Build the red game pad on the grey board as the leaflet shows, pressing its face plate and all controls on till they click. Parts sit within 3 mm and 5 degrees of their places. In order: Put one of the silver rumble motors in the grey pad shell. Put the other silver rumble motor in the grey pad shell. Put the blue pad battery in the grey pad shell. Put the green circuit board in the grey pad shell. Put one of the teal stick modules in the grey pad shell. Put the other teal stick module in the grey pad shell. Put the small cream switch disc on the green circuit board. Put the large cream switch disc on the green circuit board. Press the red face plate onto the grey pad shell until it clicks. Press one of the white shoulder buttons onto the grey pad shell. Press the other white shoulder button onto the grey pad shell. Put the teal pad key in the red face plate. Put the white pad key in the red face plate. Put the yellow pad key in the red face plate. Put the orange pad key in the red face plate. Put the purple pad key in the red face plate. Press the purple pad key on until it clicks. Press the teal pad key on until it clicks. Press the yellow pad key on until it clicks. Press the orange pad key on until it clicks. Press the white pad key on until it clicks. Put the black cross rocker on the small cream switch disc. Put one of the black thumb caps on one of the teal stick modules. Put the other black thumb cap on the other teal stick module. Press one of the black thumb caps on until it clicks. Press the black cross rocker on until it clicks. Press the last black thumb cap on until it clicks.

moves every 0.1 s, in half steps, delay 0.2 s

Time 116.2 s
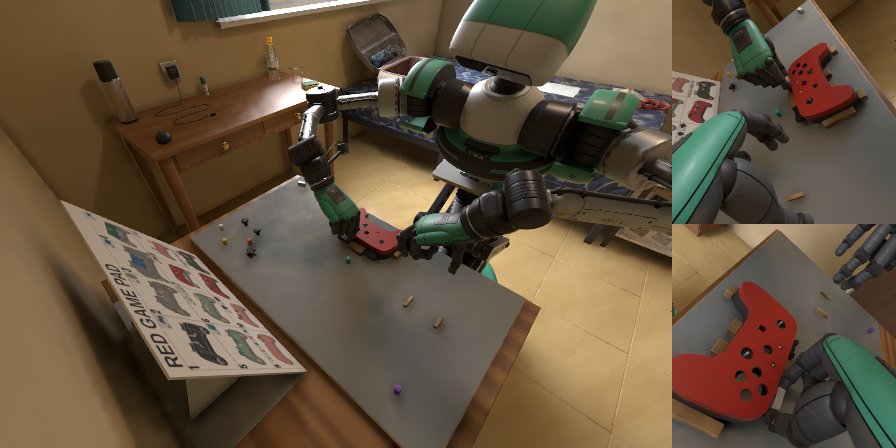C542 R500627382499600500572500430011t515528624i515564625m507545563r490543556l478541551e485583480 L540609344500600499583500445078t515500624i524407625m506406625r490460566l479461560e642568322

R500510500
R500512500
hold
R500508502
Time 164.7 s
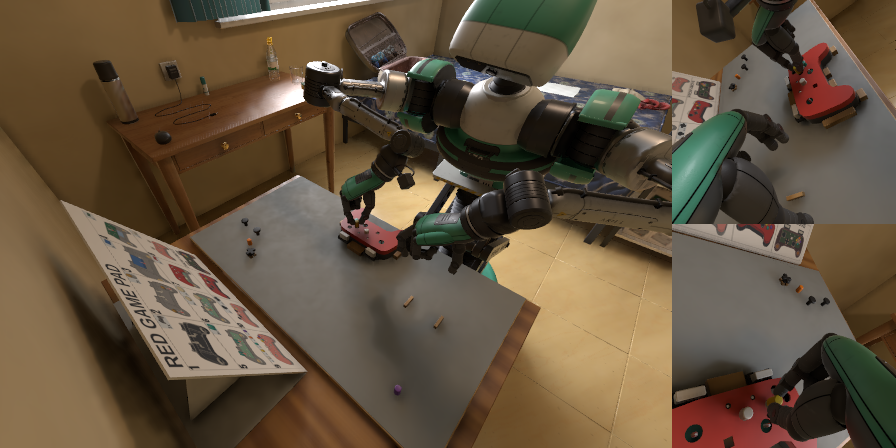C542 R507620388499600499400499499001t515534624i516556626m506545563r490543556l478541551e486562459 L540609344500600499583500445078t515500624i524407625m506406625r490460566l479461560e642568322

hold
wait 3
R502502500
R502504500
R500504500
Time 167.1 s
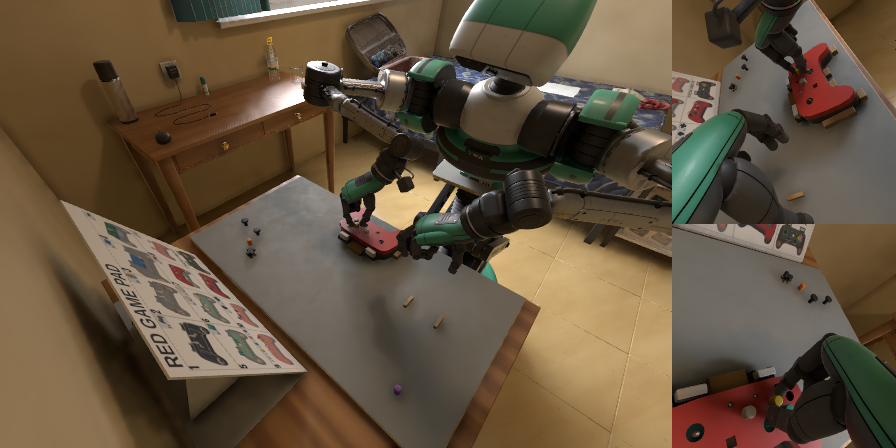C542 R507622388499600500400499499005t515531625i516558626m506545563r490543556l478541551e486561459 L540609344500600499583500445078t515500624i524407625m506406625r490460566l479461560e642568322

Rt500501500i499504500m500499507r500498507l501498506
hold
R500494502t500501500i500499499m500500503r499501503l500500503
R500486502m500500502r500500502l500500502e504482503
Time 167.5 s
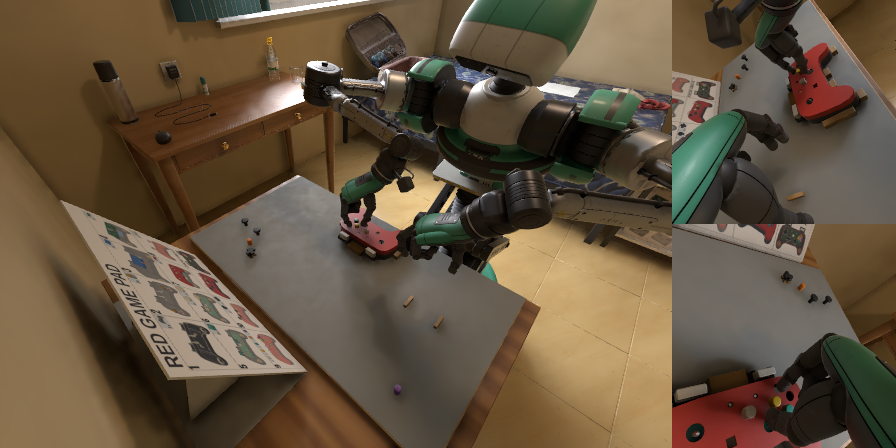C542 R507622388499600500400499499009t515530625i515564626m507543569r490541561l478540555e486561459 L540609344500600499583500445078t515500624i524407625m506406625r490460566l479461560e642568322

R494478499500496500500m500500502r500500502l500500502e505470509
R480474497500490500500m500500502r500499503l501499502e503474521
R454476496500486500500m500500502r500499501e499488536
R426480494500482500500m500500502r500499501e495502554
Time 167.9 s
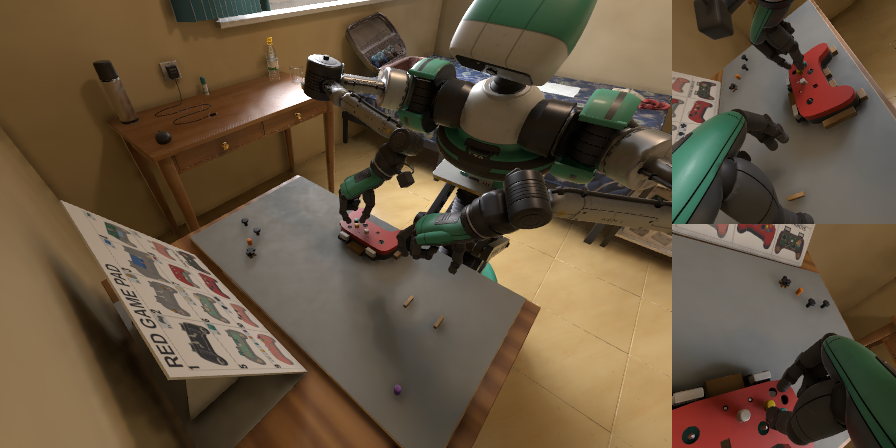C542 R506619387499600499400499497008t515530625i515563625m507543572r490541565l478539558e487558460 L540609344500600499583500445078t515500624i524407625m506406625r490460566l479461560e642568322

R408486494500480500500
R398490493500480500500
R392494492500480502500
R390496492498480502500
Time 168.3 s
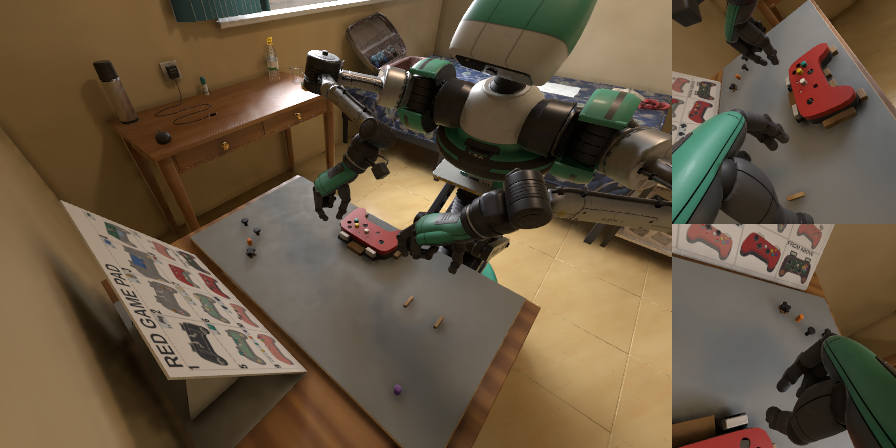C542 R489615386500600500401500483008t515530625i515563625m507543574r490540566l479539559e486558470 L540609345500600499583500445078t515500624i524407625m506406625r490460566l479461560e642568322

R390500492498480502500
R392502492500480502500
R392506492500480502500
R394510492498480500500
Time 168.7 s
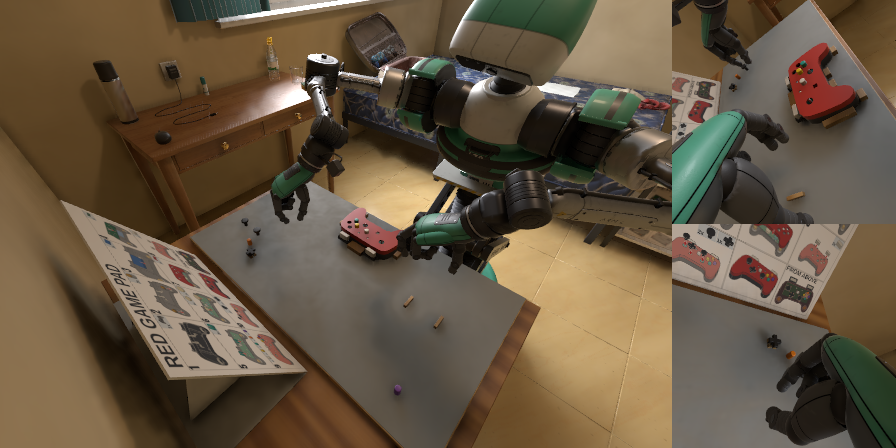C542 R465615384500600500405500468008t515530625i515563625m507543574r490540566l479539559e485561477 L540609344500600499583500445078t515500624i524407625m506406625r490460566l479461560e642568322

R406512494498480500500
R426514494498482502500e499504494
R450518496498486502500
R474520497498490502500
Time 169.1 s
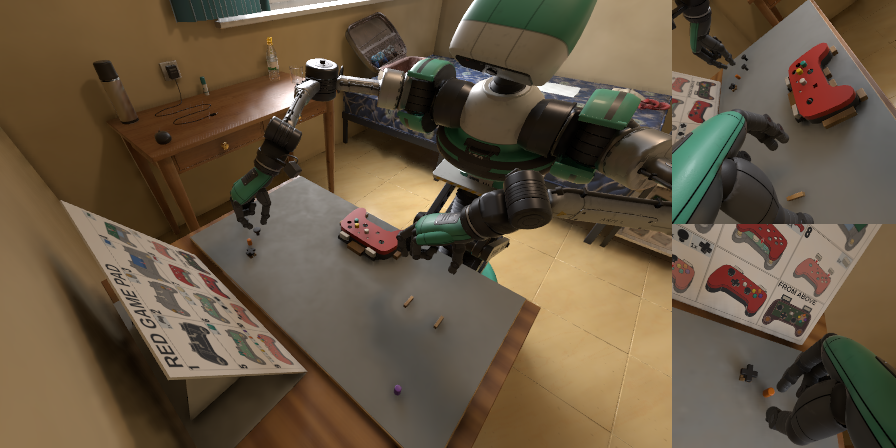C542 R444617382501600501411501454008t515530625i515563625m507543574r490540566l479539559e485564477 L540609344500600499583500445078t515500624i524407625m506406625r490460566l479461560e642568322

R492518497
hold
hold
hold
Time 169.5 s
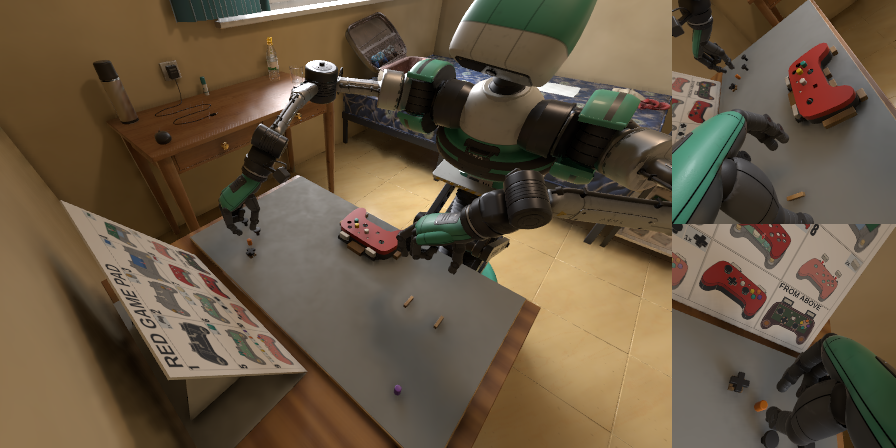C542 R439621381500600500414500449008t515530625i515563625m507543574r490540566l479539559e485565476 L540609344500600499583500445078t515500624i524407625m506406625r490460566l479461560e642568322

R500508500t500498500i500502500
R500520502502498500500
R500526502
R502526500
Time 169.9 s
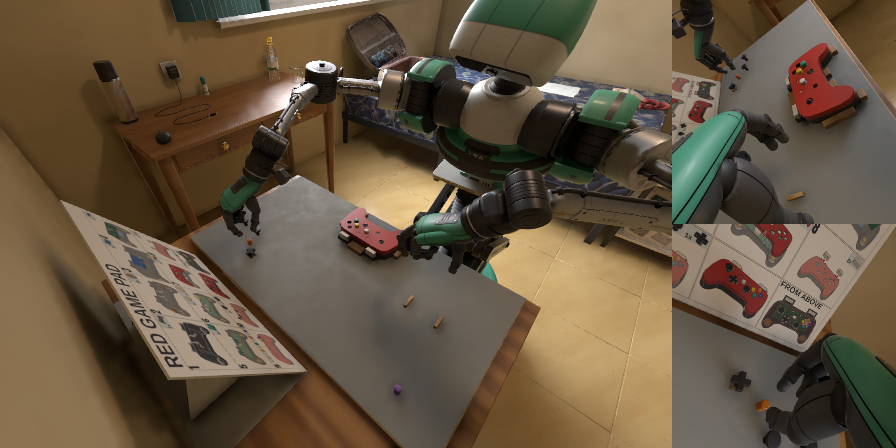C542 R439622381500600500414500449009t515529625i515564625m507543574r490540566l479539559e485566476 L540609344500600499583500445078t515500624i524407625m506406625r490460566l479461560e642568322

R502522500
R500518500
R500514500
R500510500
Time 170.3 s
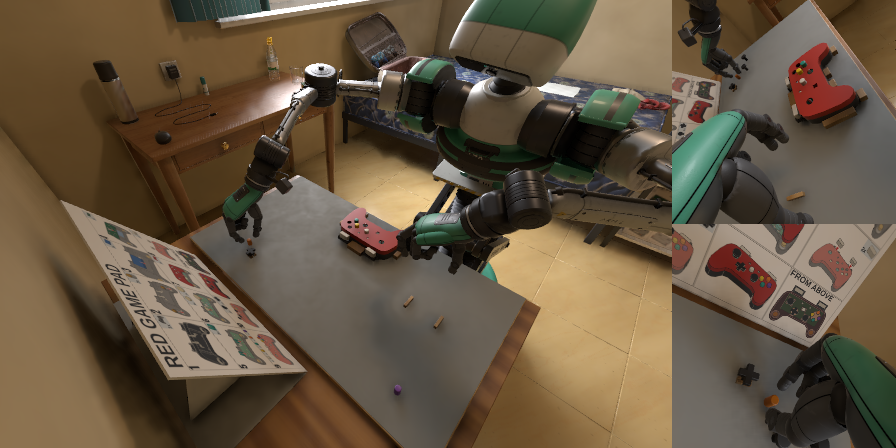C542 R439627381500600501414500448010t515528625i515565625m507543574r490540566l479539559e484568476 L540609344500600499583500445078t515500624i524407625m506406625r490460566l479461560e642568322

hold
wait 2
Rt500506500i500496500
hold
Rt500506500i500496500
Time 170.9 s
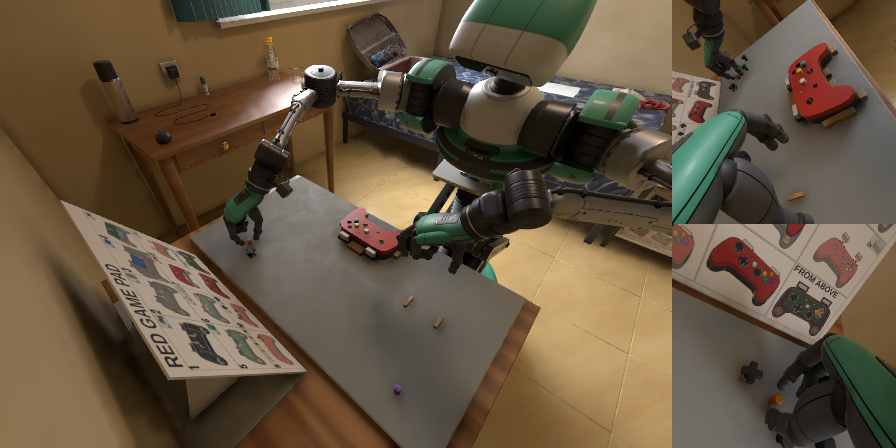C542 R439629381500600500414500448011t515528625i515565625m507543574r490540566l479539559e484569476 L540609344500600499583500445078t515500624i524407625m506406625r490460566l479461560e642568322

Rt500505500i500496500
Rt500505500i500496500
Rt500505500i500496500
Rt500503499i500498499
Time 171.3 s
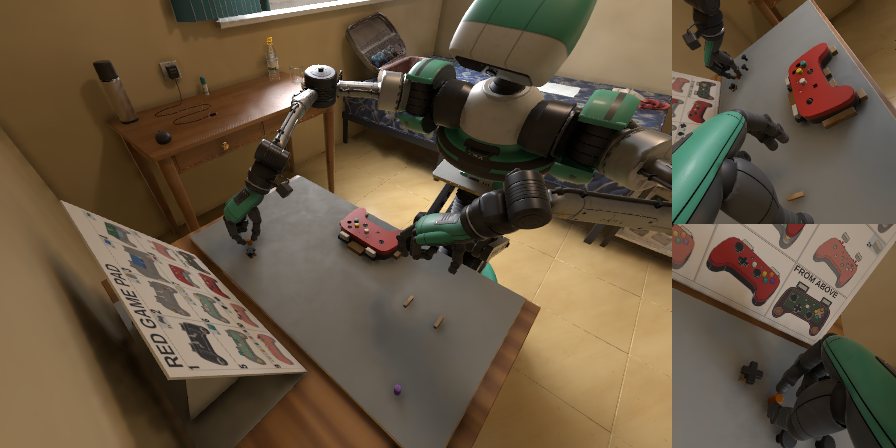C542 R439629381500600500414500448003t515534625i516561625m507543574r490540566l479539559e484568476 L540609344500600499583500445078t515500624i524407625m506406625r490460566l479461560e642568322

Rt501507497i501494497m500500499r500500498l500500499
Rt501510496i502490496m500500497r500500497l500500497
Rl501500497
R502496502m500500497r500500497
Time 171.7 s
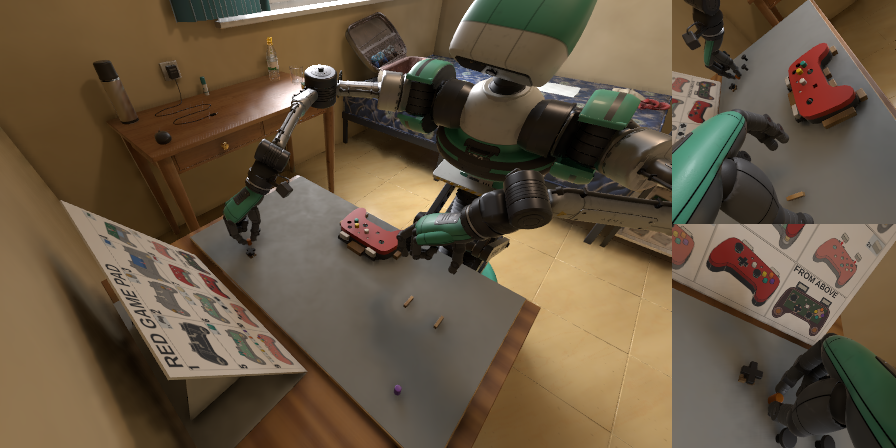C542 R439629381500600500414500448000t515536625i516559625m507543574r490540566l479539559e484568476 L540609344500600499583500445078t515500624i524407625m506406625r490460566l479461560e642568322

R502488502m500500497r500500497l501501497
R500478500m500500497
R500468500m500500497r500500497
R500458500m500500497r500501497l500500498
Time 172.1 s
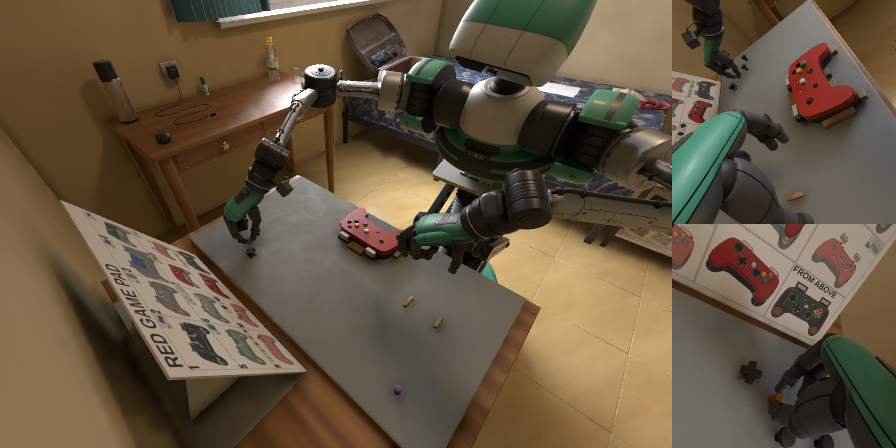C542 R439629382500600501414500448000t515537624i516559625m507543570r490540562l479539556e484568476 L540609344500600499583500445078t515500624i524407625m506406625r490460566l479461560e642568322

R502450500500496500500
R520454501500484500500m500500497r500501498l500501498e504484517
R550464504500468500500e506490535
R578474506500458500500t502509497m500501498r500501498l500501499e506498543
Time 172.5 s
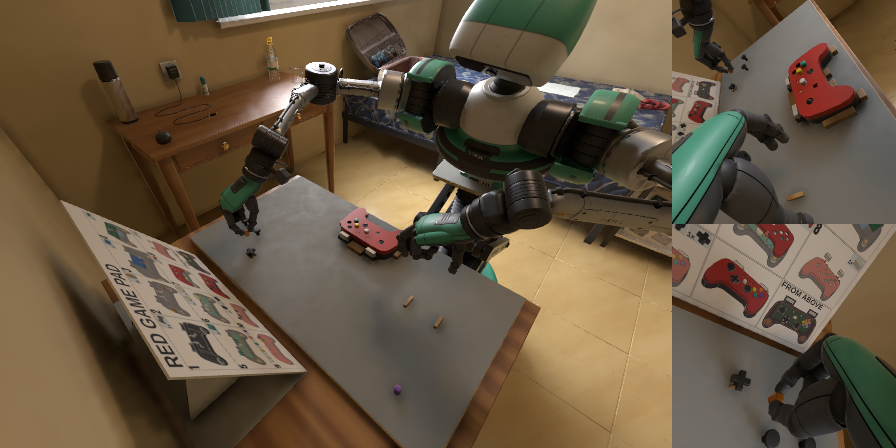C542 R439621381500600500415500448000t515537624i516559625m507543567r490540559l479540553e485566477 L540609344500600499583500445078t515500624i524407625m506406625r490460566l479461560e642568322

R594484508500456500500e508498545
R602488507500458500500
R606496508500460498500t501509497m500501499r499501499l500501499
R606498508500460498500
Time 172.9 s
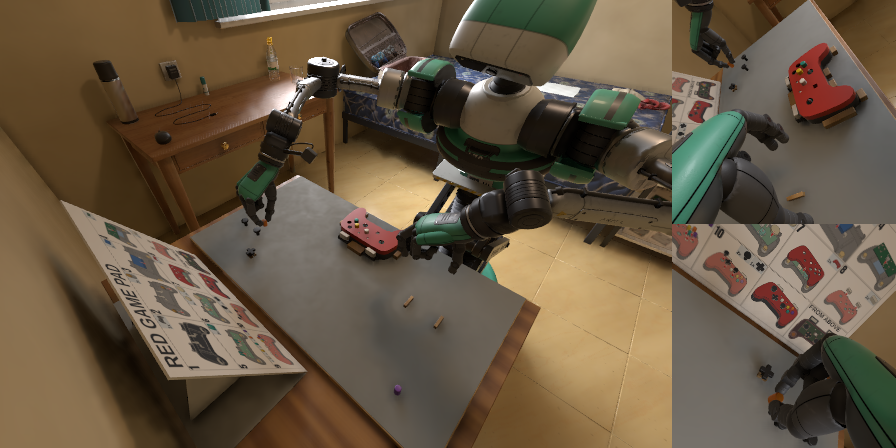C542 R454614383499600500433499426000t515537624i516559625m507544564r490541557l479541552e486565485 L540609345500600499583500445078t515500624i524407625m506406625r490460566l479461560e642568322

R606500510500460498500
R606504510500458498500
R606506508500458498500
R596510506500460498500
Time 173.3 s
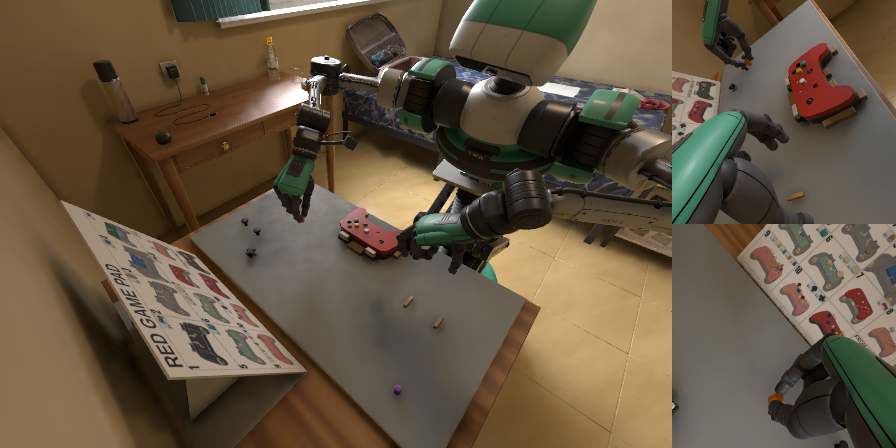C542 R477613385499600500458499409000t515537624i516559625m507545563r490542556l478542551e488566493 L540609344500600499583500445078t515500624i524407625m506406625r490460566l479461560e642568322

R580512506500464498500
R560514506500468498500
R542516503500472498500e500498500
R524516501500480498500
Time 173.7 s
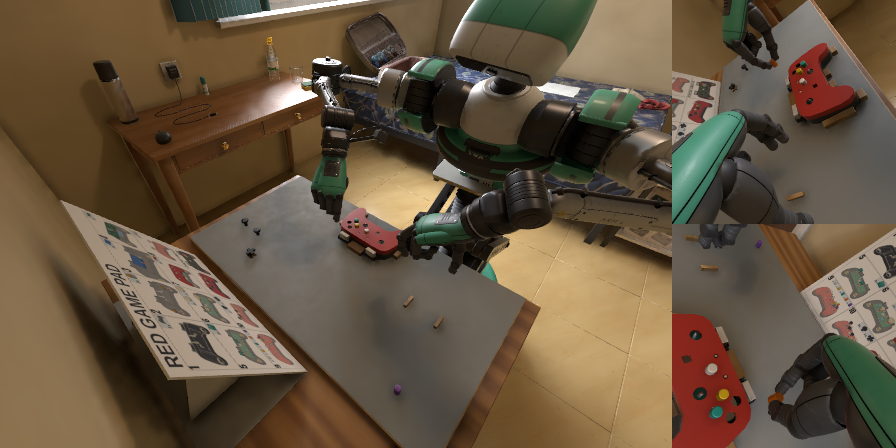C542 R495615386499600500483500401000t515537624i516559625m507545563r490542556l478542551e488568495 L540609344500600499583500445078t515500624i524407625m506406625r490460566l479461560e642568322

R510516501
R502514502500496498500
hold
R500500500500500500500
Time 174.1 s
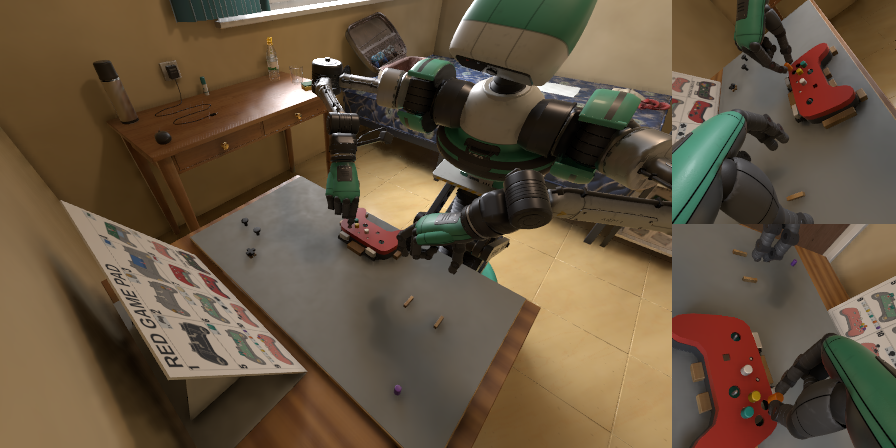C542 R503619387499600500501500400000t515537624i516559625m507545563r490542556l478542551e488568495 L540609344500600499583500445078t515500624i524407625m506406625r490460566l479461560e642568322

hold
hold
R500502502
R499504504
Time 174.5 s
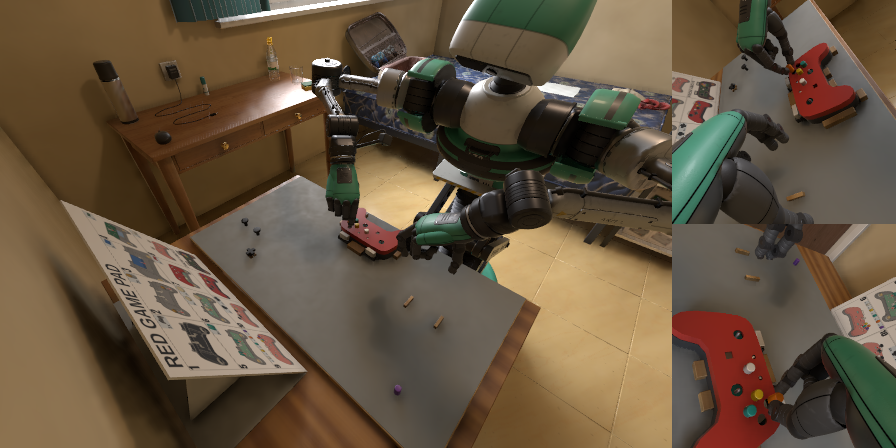C542 R503620387500600500502500400000t515537624i516559625m507545563r490542556l478542551e488568495 L540609344500600499583500445078t515500624i524407625m506406625r490460566l479461560e642568322

R500506502
R500506500
hold
hold
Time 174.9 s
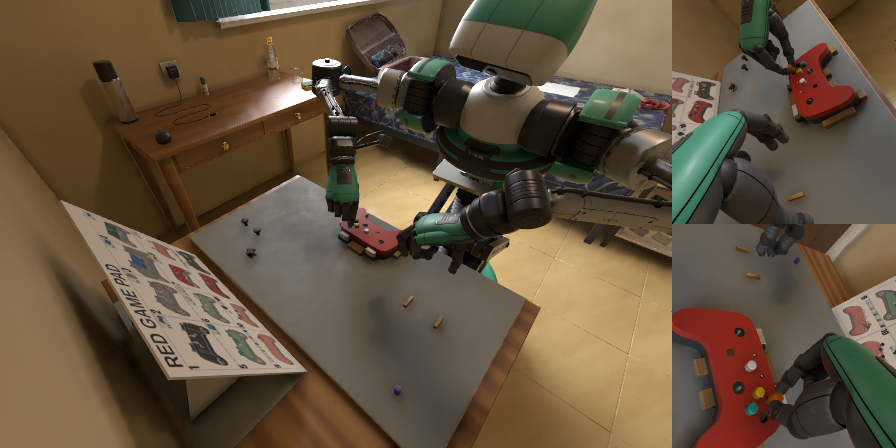C542 R503621388500600500502500400000t515537624i516559625m507545563r490542556l478542551e488568495 L540609345500600499583500445078t515500624i524407625m506406625r490460566l479461560e642568322

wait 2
R500500502
R500502502
R502504500
R502504500
R500504500
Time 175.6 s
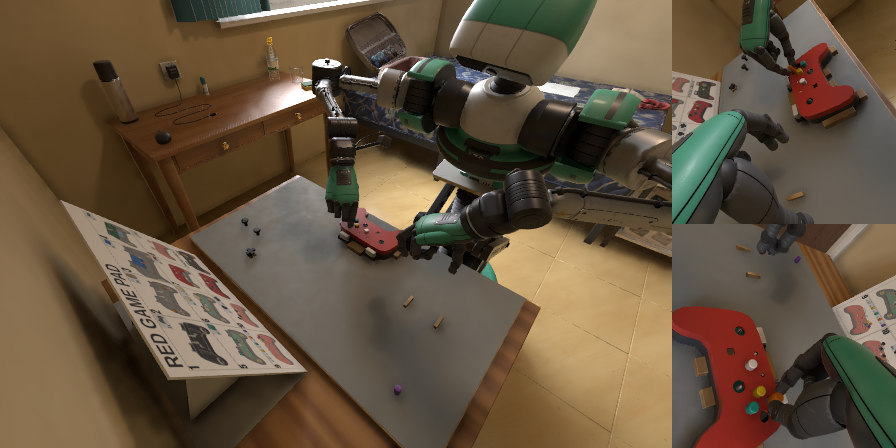C542 R503621388500600500502500400000t515537624i516559625m507545563r490542556l478542551e488569496 L540609344500600499583500445078t515500624i524407625m506406625r490460566l479461560e642568322

hold
hold
hold
R500502500
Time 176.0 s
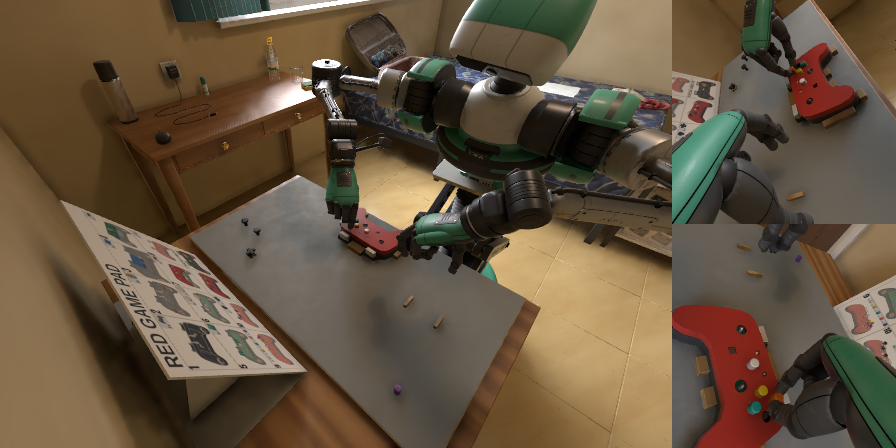C542 R503622388500600500502500400000t515537624i516559625m507545563r490542556l478542551e488569495 L540609344500600499583500445078t515500624i524407625m506406625r490460566l479461560e642568322

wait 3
Li499499500m500501500
Lt500503500i497496500m499514497
Lt501508500i495492500m499533484
Lt500511499i493490498m500545462
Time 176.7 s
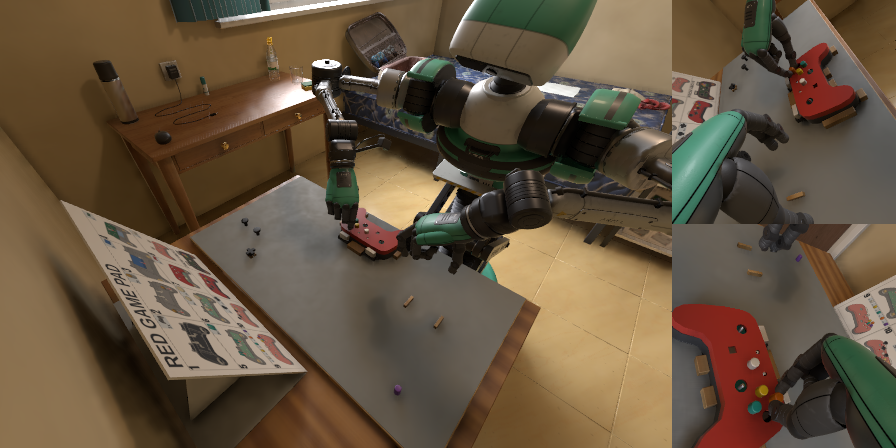C542 R503623388500600500502500400000t515537624i516559625m507545563r490542556l478542551e488569495 L540609344500600499583500445078t515500624i524407626m506407625r490460566l479461560e642568322

Lt500509499i494492498m501533457
Lt500505499m501516470
hold
Lm500502493
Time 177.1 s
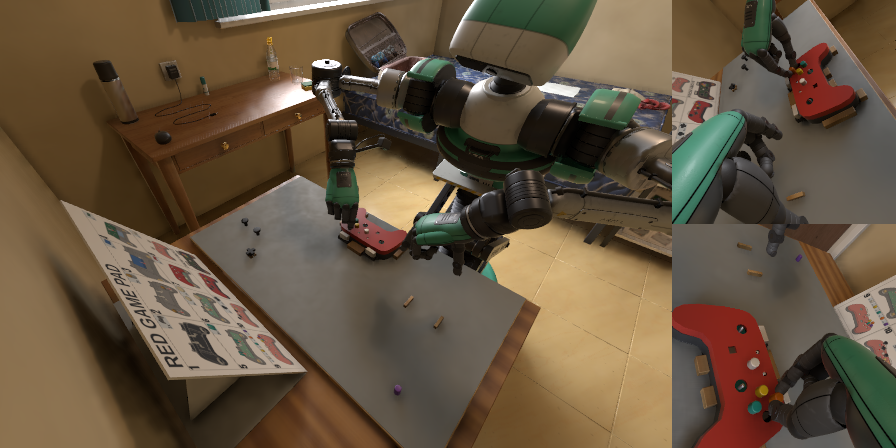C542 R503623388500600500502500400000t515537624i516559625m507545563r490542556l478542551e488569495 L540609344500600499583500445071t515510623i516396624m505452591r490460566l479461560e642568322

hold
Rt501505499i500496499 L499500496500498500500t500495502i500505502
Rt501500500i500499500 L497500490t500489501i500511502
Rt500499500i500501500 L494502483500496500500t500488501i500511501
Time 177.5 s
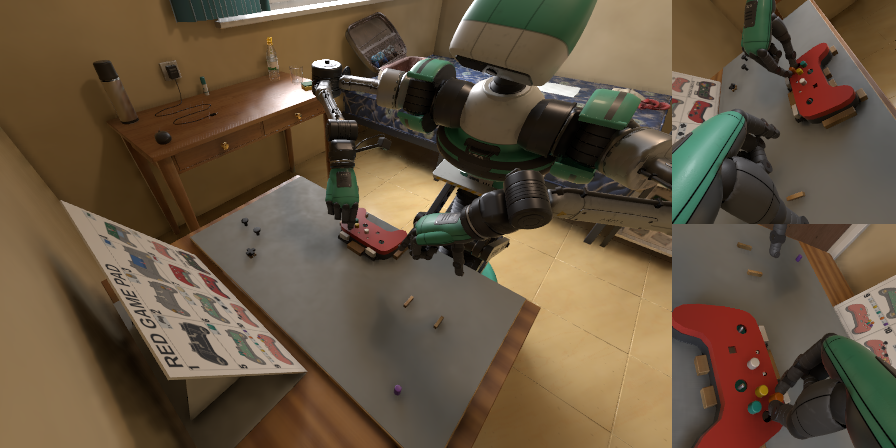C542 R503623388500600500502500400000t515537624i516559625m507545563r490542556l478542551e488569495 L540609344500600499583500445072t515512623i515394624m506456576r490460566l479461560e642568322

Rt500498500i500501500 L491502479500494500500t500488500i500512500
Rt500498500i500502500 L487504472500492500500i500511500
Rt500498500i500502500 L486504466500490500500t500497499i500512500
Rt500498500i500502500m500500501 L483504457500488500500t500498498i500512500
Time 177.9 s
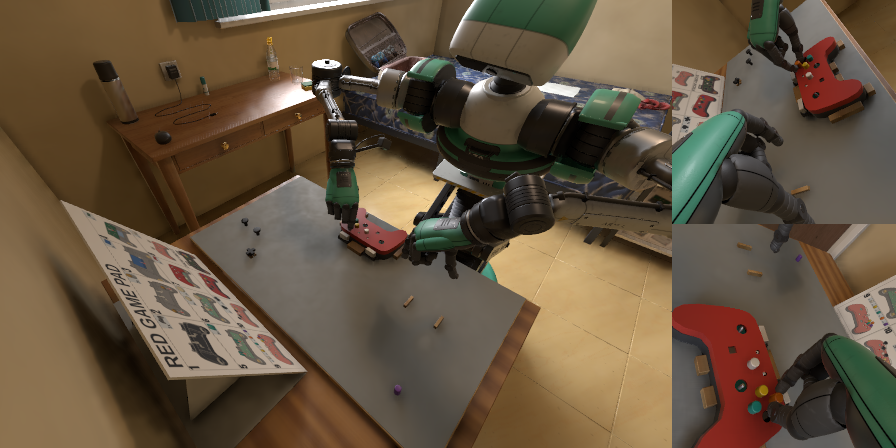C542 R503623388500600500502500400002t516535624i516560625m507545563r490542556l478542551e488569495 L539610341500600499585500447053t515500626i515407625m506457574r490460566l479461560e641568322

Rt500497500m500501503r500498503l500499501 L478504449500486500500t500493500i500512500
R502496500t500497500m500499506r500498506l501498505 L477506443500484500500t500490500i500512500
R502488500m500497506r500499505l500498504 L476506440500482500500t500489500i500512500e482498500
R497476504500496500500i499500500m499498506r500500503l501498506 L476506440498482502500t500491500i500505500e480492501
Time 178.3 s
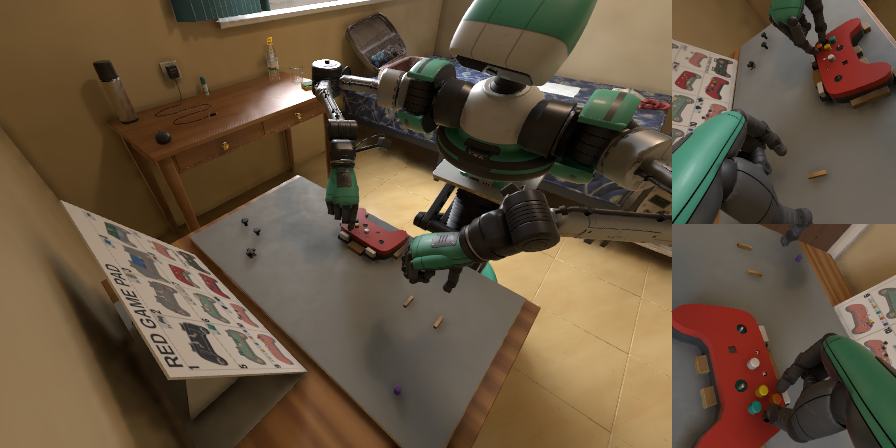C542 R503623388500600500502500400006t515533624i516562625m507545564r490542556l478542551e488569495 L535611332500600500589500455039t515494625i515422625m506457574r490460566l479461560e638569322

R491468507500488500500m499501503r500501504 L476504440498482502500t500491500i500505500e480498501
R476464517500476500500m499501503l501500504 L477504441500482500500t500490500e476502501
R455468533502464500500r500500502l500500502 L477512441500482500500t500499500e474506501
R436466544500458500500m500500502r500500502 L474508440498482502500t500490498i501513497m500500499r500500499l500500499e473502503
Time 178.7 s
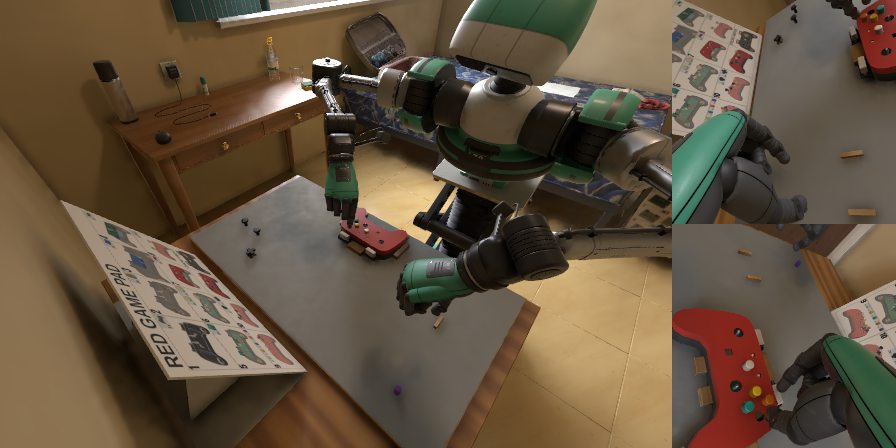C542 R502618388500600500506500400007t515531624i515563625m506543571r490541562l479539557e489568496 L530612318500600500595500467022t515482625i515432626m506457574r490460566l479461560e634569322

R426472555498454500500m500500502 L475508442498482500500t500497500i500501500m500499500r501500500l501500500
R424480557500456500500r500499501 L477510445498480500500t500495500r501500500l501500500
R429486551502462500500 L479512447498480502500t501490498i501506498m500500499r500500499l500500499
R442490543502468498500 L482514453500482502500t500499500i499498500m500500501r499500500l499500500
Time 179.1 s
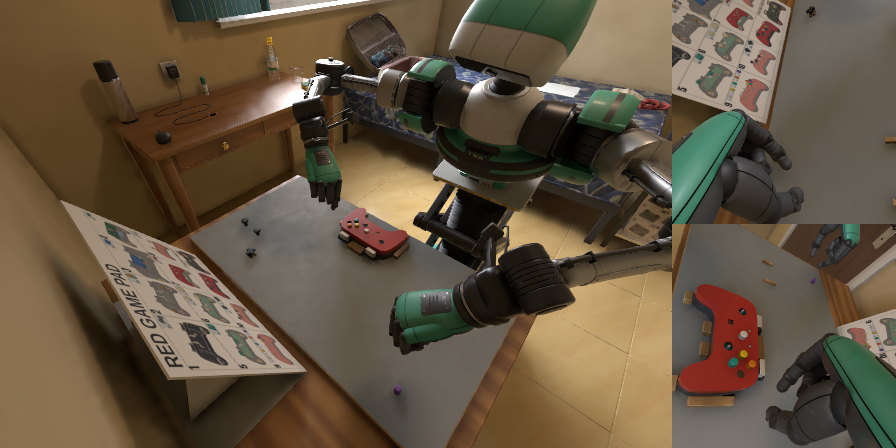C542 R492612396499600500531500405008t515531624i515563625m506544573r490541565l478539559e491570502 L525614307500600500598500479011t515475624i516440624m506457574r490460566l479461559e627570323

R458494531502476498500 L485514462500484500500
R473498519502486500500 L489512472498484500500m500500501l500500501
R489500509 L492514483498486502500
L497514490500490502500
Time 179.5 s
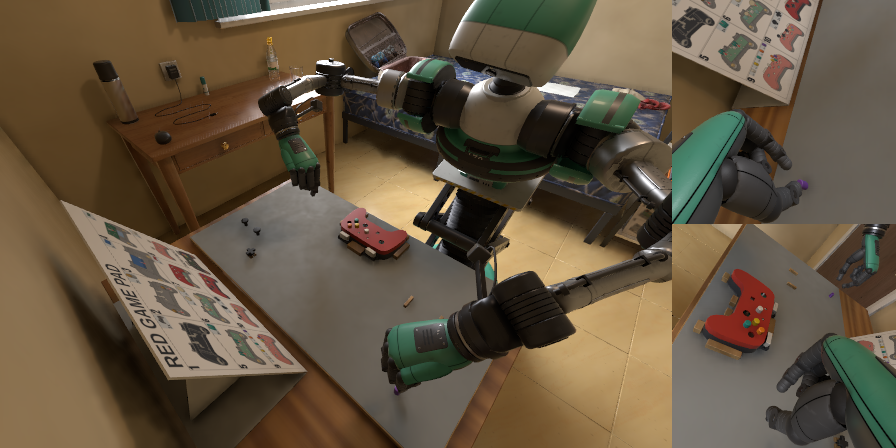C542 R477609406500600500557500418007t515531624i515563625m506544574r490540566l478539559e491570501 L521618295501600500600499494008t515470624i515438625m506456574r490460566l478461559e621571324

R502500500500500500500 L499514496500496500500i500499500
L500512500
R500500502
hold
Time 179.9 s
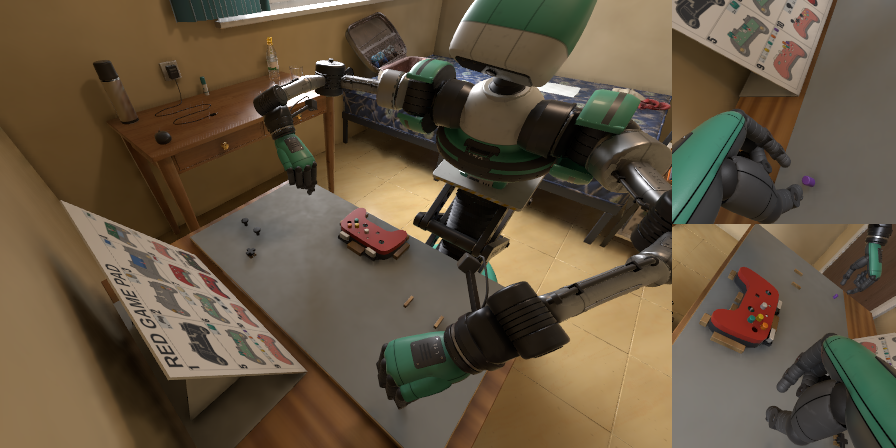C542 R475609407500600500559500419007t515531624i515563625m506544574r490540566l478539559e490570501 L520621292500600500600500502011t515472624i515436625m506456575r490460566l478461560e620572324

hold
hold
hold
L500508500
L500518500
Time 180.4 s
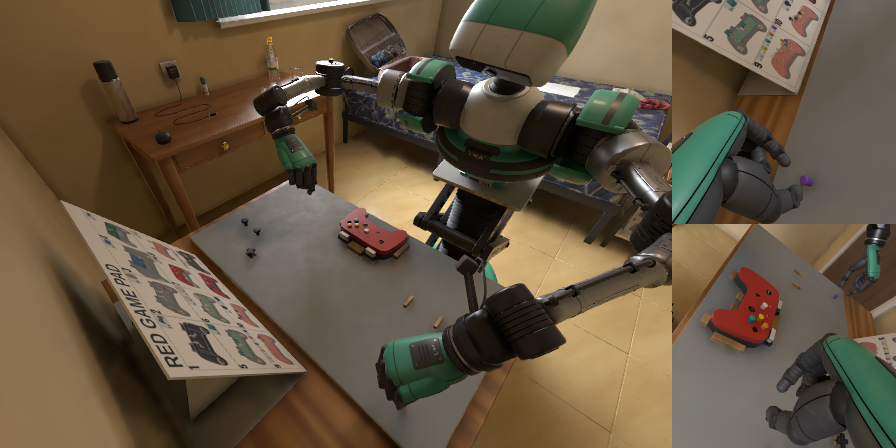C542 R475609407500600500559500419007t515531624i515563625m506544574r490540566l478539559e491570501 L520621292500600500600500502011t515472624i515435625m506456575r490460566l478461560e620573324

L500526500500498500500e500504500
L500526502
L500520502
L502518500
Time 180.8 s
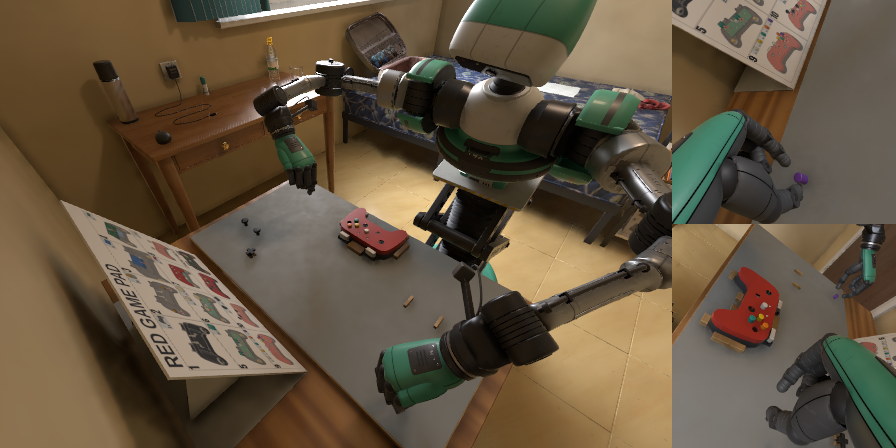C542 R475609407500600500559500419007t515531624i515563625m506544574r490540566l478539559e491570501 L520625292500600500600500502011t515472624i515435625m506456575r490460566l478461560e620574324

L502514500
L500510500
hold
hold
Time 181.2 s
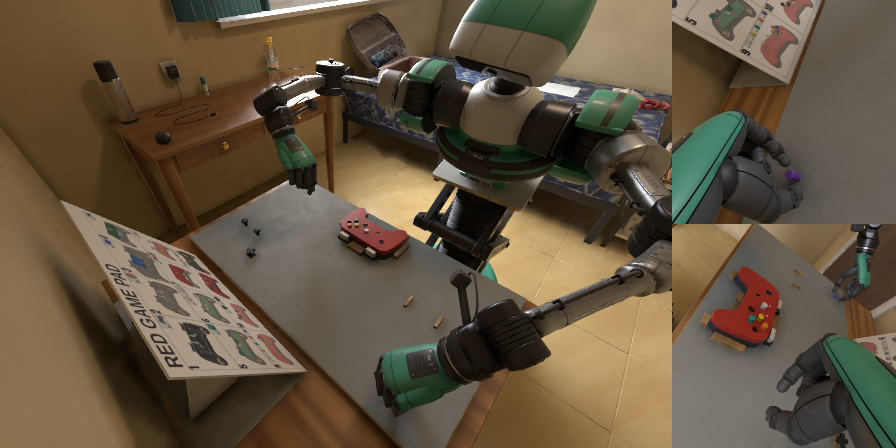C542 R475609407500600500559500419007t515531624i515563625m506544574r490540566l478539559e491570501 L520629293500600500600500502011t515472624i515435625m506456575r490460566l478461560e620575324

hold
hold
hold
L502498500
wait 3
Lt500495500i500504500
hold
Lt500495500
Lt500495500i501504500
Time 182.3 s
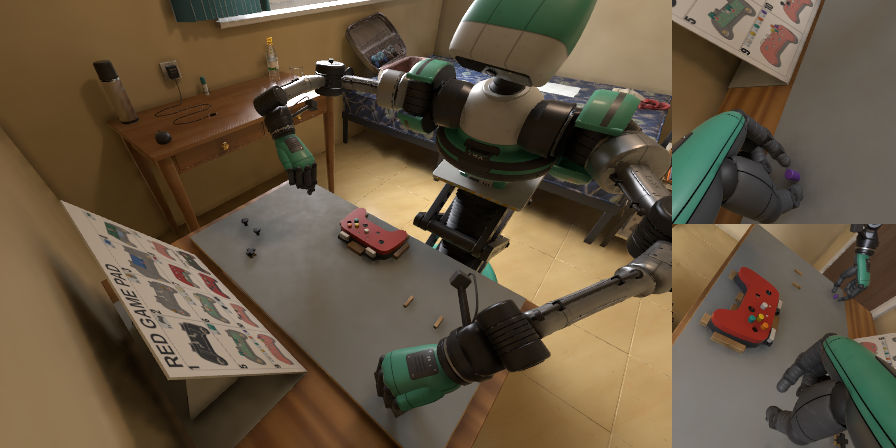C542 R475609407500600500559500419007t515531624i515563625m506544574r490540566l478539559e491570501 L520630292500600500600500502011t515472624i515435625m506456575r490460566l478461560e620576324

Lt500496500i501504500
Lt500496500i500504500
Lt500499500i500501500
Lt500495498i500505498m500500499r500500499l501500499
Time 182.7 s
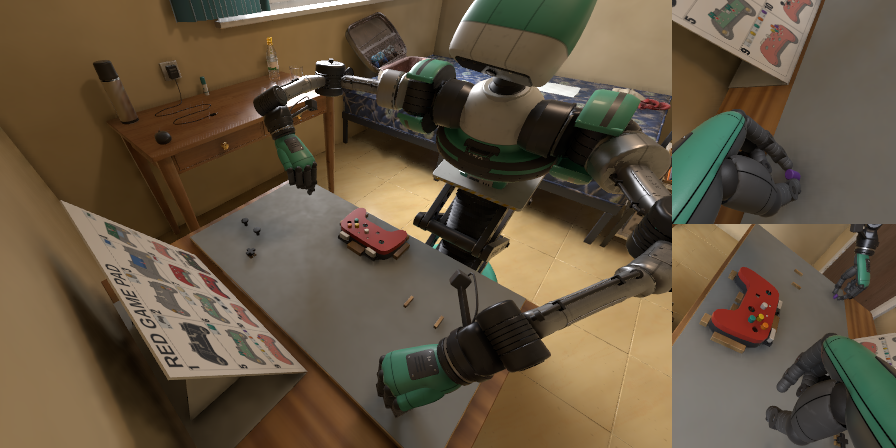C542 R475609407500600500559500419007t515531624i515563625m506544574r490540566l478539559e491570501 L520630292500600500600500502001t515465625i516441625m506457574r490460566l478461560e620576324

Lt501491497i502509497m500500497r500500497l501500497
Lt501490497
L500494500t501490497i502509497m500500497r500500497
L500488500i501509497m500500497r500500497l501499497
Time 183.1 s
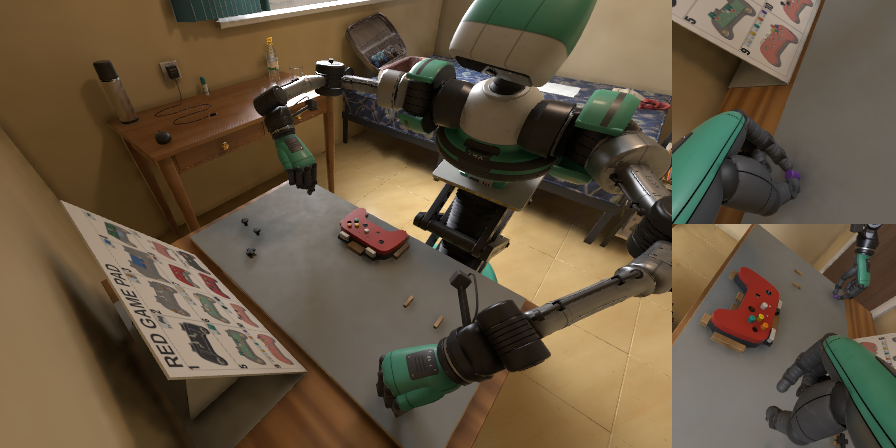C542 R475609407500600500559500419007t515531624i515563625m506544574r490540566l478539559e491570501 L520630292500600500600500502000t515464624i516442625m506456573r490460565l479461559e620576324

L500478500m500500497
L500468502m500500497r500500497
L502458502m500500497r500499497l500500498
L502452502500498500500
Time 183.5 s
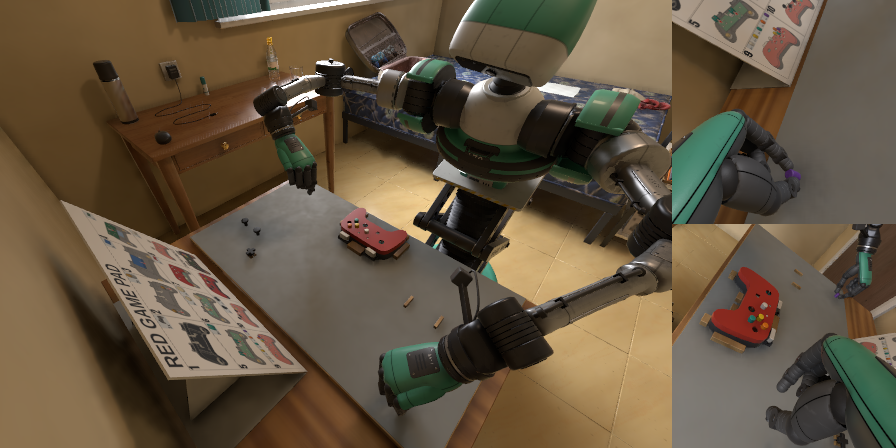C542 R475609407500600500559500419007t515531624i515563625m506544574r490540566l478539559e491570501 L520628292500600500600500502000t515464624i516442625m506456570r490460562l479461556e620575324

L497454522500490500500m500500497r500499497l500500498
L491468553500482500500e518464498
L488478579500478500500m500500497r500499498l500499499
L486486595500476500500
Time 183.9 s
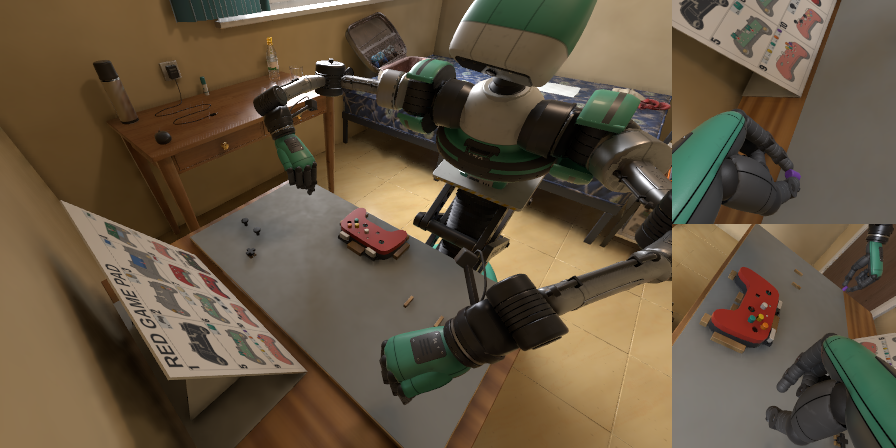C542 R475609407500600500559500419007t515531624i515563625m506544574r490540566l478539559e491570501 L520618294500600500600500506000t515464624i516442625m506456566r490459558l479460553e622571324

L485492603500478500500
L482494605502480498500m500499499r500499499l500499499
L482494605502480498500e478468511
L485496603500480500500e470468514
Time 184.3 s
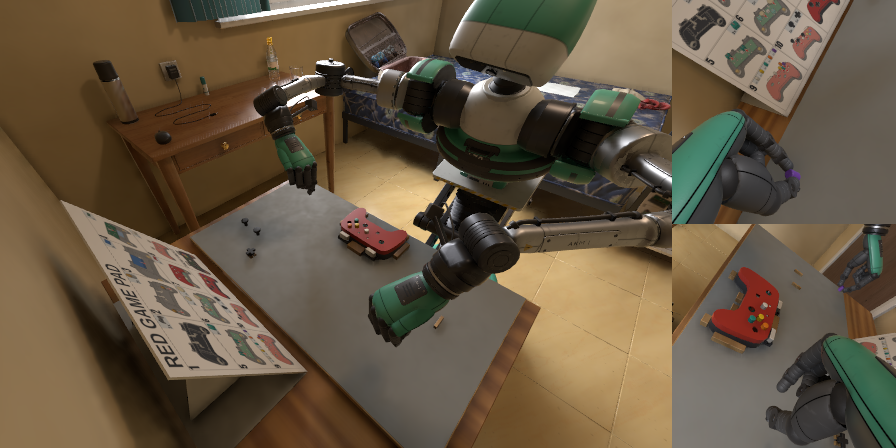C542 R475609408500600500559500419007t515531624i515563625m506544574r490540566l478539559e491570501 L516615314500600499597500522000t515464624i516442625m506456564r490458557l478459552e624563324

L485498603500480500500e461472517
L482498605502480500500e453478520
L482500605502480498500e446478525
Re500492500 L483500603500482500500
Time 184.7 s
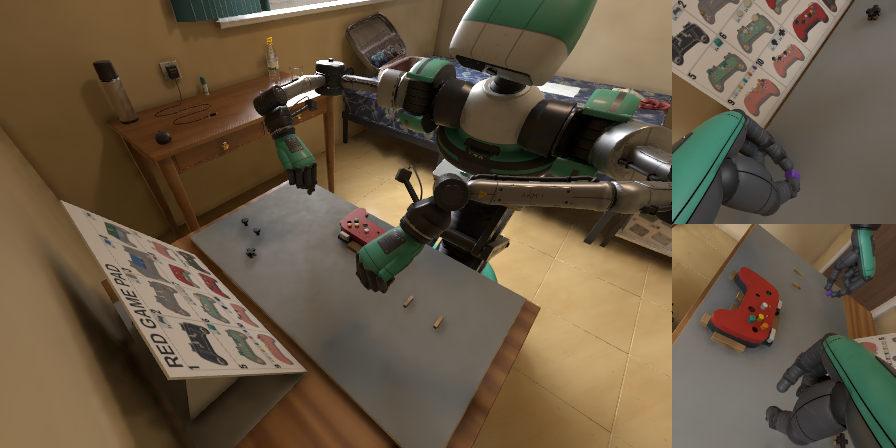C542 R475609408500600500559500419007t515531624i515563625m506544574r490540566l478539559e491570501 L512614336500600499593500537000t515464624i516442625m506455563r490458556l478458551e618557327

L485502603500482500500
L484502605500480500500
L485506603500478500500
L483508603500478500500
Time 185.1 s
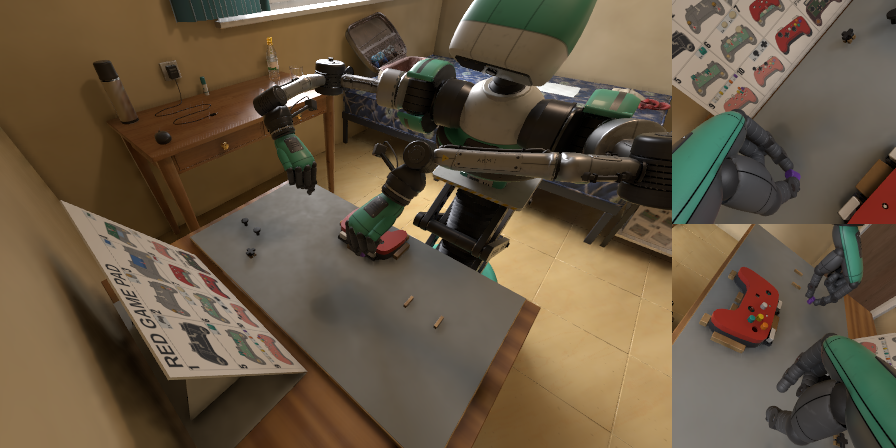C542 R475609407500600500559500419007t515531624i515563625m506544574r490540566l478539559e491569501 L508614359500600500587500550000t515464624i516442625m506455563r490458556l478458551e606552333

L484508593500480500500e434490560
L488508577500482500500e444492557
L492508559500484500500e458500545
L495510542500486500500e468514530
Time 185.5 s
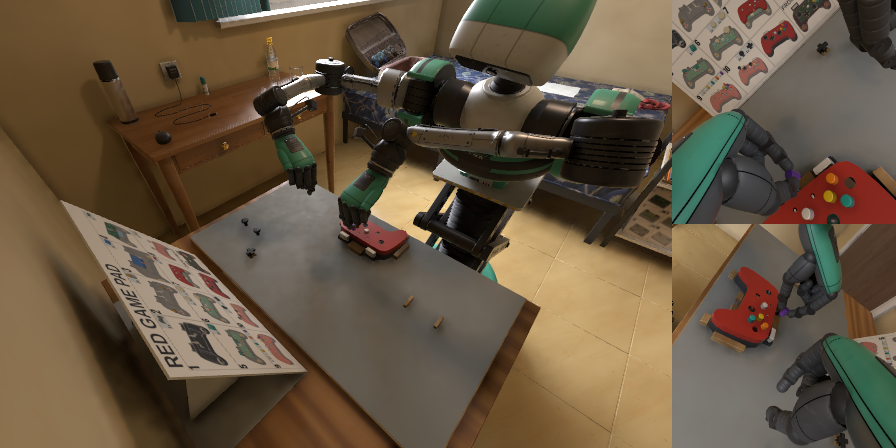C542 R475609407500600500559500419007t515531624i515563625m506544574r490540566l478539559e491569501 L504616381500600500578500563000t515464624i516442625m506455563r490458556l478458551e590550345

L497512526500490500500e478524515
L496512512500494500500e485526506
L499510504500496500500e492520501
L502506502e496512499
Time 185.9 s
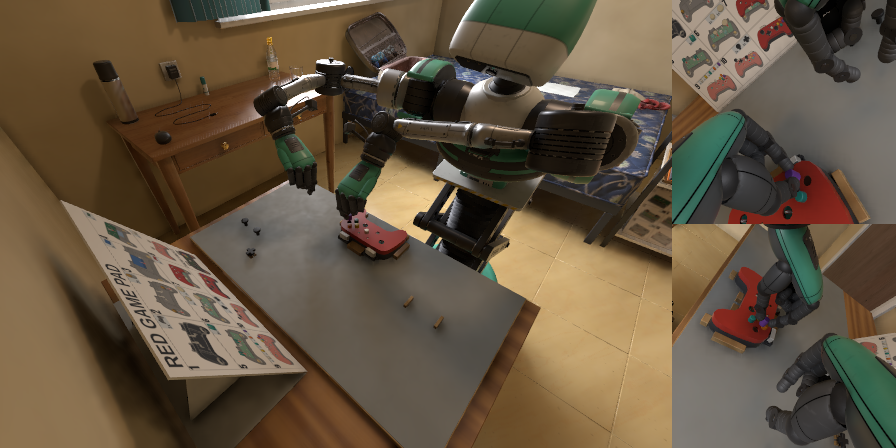C542 R475609408500600500559500419007t515531624i515563625m506544574r490540566l478539559e491569501 L503618391500600499571501571000t515464624i516442625m506455563r490458556l478458551e583553352

hold
hold
hold
L502502502
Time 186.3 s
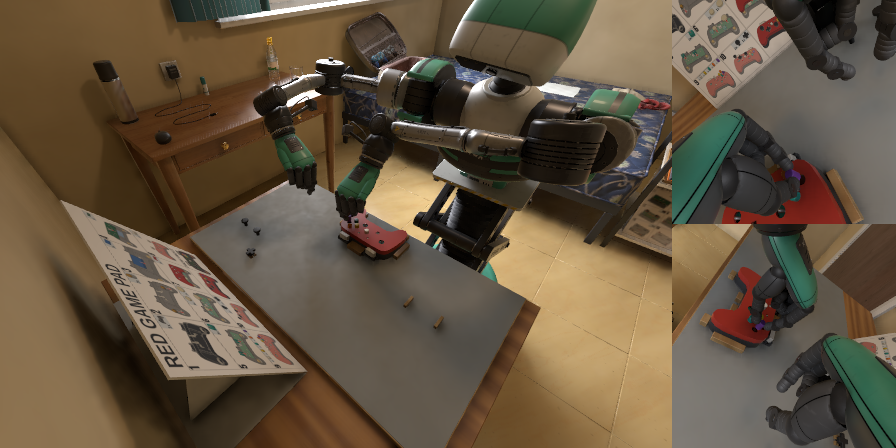C542 R475609407500600500559500419007t515531624i515563625m506544574r490540566l478539559e491569501 L502619391500600499569500572000t515464624i516442625m506455563r490458556l478458551e582556352

L502506502e499514496
L502508502e497522496
L500508500e499522494
hold
